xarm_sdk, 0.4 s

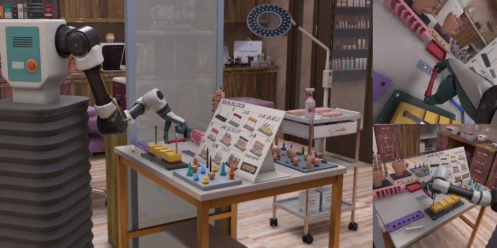R 467 -389 77, -7 -7 -100, 69 -72 0, 83, tips 15 -2 124, 24 100 125, 6 94 125, -10 41 59, -22 41 54. Base. Camera -1681 -1116 588, 94 30 -19, 30 -95 0
arm.set_servo_cartesian([467.5, -389.1, 77.2, 179.9, 5.7, 43.9])
arm.set_gripper_position(739)
arm.move_thumb(15.2, -1.7, 124.1)
arm.move_index(23.9, 99.9, 124.6)
arm.move_middle(5.9, 93.7, 125.0)
arm.move_ring(-10.2, 41.3, 59.0)
arm.move_little(-21.6, 40.7, 53.5)
base.move(0.0, 0.0, 0.0)

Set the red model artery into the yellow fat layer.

arm.set_servo_cartesian([399.5, -339.8, 97.5, 180.0, 0.5, 46.5])
arm.set_gripper_position(600)
arm.move_thumb(15.5, 7.1, 125.3)
arm.move_index(22.7, 92.3, 126.7)
arm.move_middle(6.4, 90.8, 125.0)
arm.move_ring(-9.9, 41.5, 60.6)
arm.move_little(-20.8, 40.4, 54.8)
base.move(0.1, -0.1, 0.0)
